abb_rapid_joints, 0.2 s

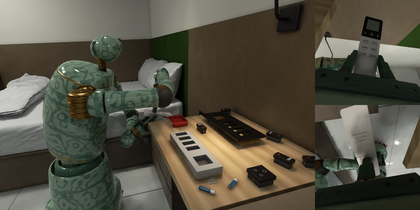R joints 113 -4 -81 87 -122 126 33, 455 83 358, -25 -5 -97, 28 -96 -2, 0. L joints 51 19 -96 109 -49 -142 134, 445 81 329, 78 24 58, -29 96 0, 51. Torso joints 70. Base. Camera 421 -906 718, 5 95 -31, 100 -7 -5
T_ROB_R: MoveAbsJ [113.4,-3.9,-81.4,87.2,-122.1,125.9,32.6], vmax, fine, tool0;
T_ROB_R: g_MoveTo 0.0;
T_ROB_L: MoveAbsJ [50.7,19.3,-96.5,109.2,-48.9,-141.6,133.5], vmax, fine, tool0;
T_ROB_L: g_MoveTo 51.4;
Set_torso [70.3];
Set_base [0.0,0.0,0.0];

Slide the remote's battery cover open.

T_ROB_R: MoveAbsJ [113.0,-3.4,-81.1,89.6,-122.0,126.1,34.4], vmax, fine, tool0;
T_ROB_L: MoveAbsJ [51.2,19.2,-96.3,109.2,-49.1,-141.6,133.4], vmax, fine, tool0;
T_ROB_L: g_MoveTo 41.2;
